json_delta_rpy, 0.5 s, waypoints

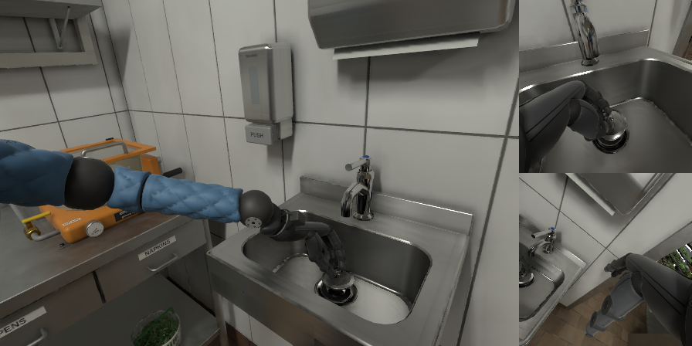R 563 -199 1253, 0 0 -100, 100 0 0, 96, tips 17 -13 122, 29 106 124, 6 107 125, -18 107 121. L 614 54 909, 1 -50 -87, -100 0 -2, 9, tips 16 -35 123, 25 -64 125, 6 -57 123, -14 -43 56. Camera 172 -172 1316, 68 64 -35, 66 -75 -8

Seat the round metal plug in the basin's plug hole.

{"right": {"position": {"x": 0.0, "y": 0.2, "z": 0.1}, "rotation": {"roll": 0.0, "pitch": -0.1, "yaw": 0.0}}, "left": {"position": {"x": 0.5, "y": 2.4, "z": -10.8}, "rotation": {"roll": 0.0, "pitch": 0.0, "yaw": -0.2}, "grip": 0.00, "thumb": {"thumb_x": 4.0, "thumb_y": -22.3, "thumb_z": -9.0}, "index": {"index_x": -1.0, "index_y": 18.0, "index_z": -6.8}, "middle": {"middle_x": 0.0, "middle_y": 5.3, "middle_z": -2.3}, "ring": {"ring_x": 0.2, "ring_y": 0.6, "ring_z": 0.5}}}
